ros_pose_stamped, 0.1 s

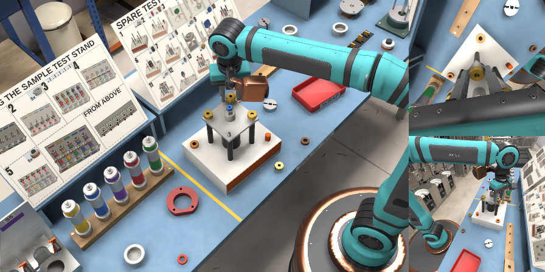R 580 8 207, 0 1 -100, -83 -56 0, 33. Camera 134 782 1216, 35 -49 -80, -86 -50 -7
pose: {position: {x: 0.5800, y: 0.0083, z: 0.2066}, orientation: {x: -0.883, y: 0.470, z: 0.001, w: 0.003}}
gripper: {position: 0.0332}

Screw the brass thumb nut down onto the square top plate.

pose: {position: {x: 0.5802, y: 0.0078, z: 0.2065}, orientation: {x: -0.984, y: 0.179, z: -0.002, w: 0.000}}
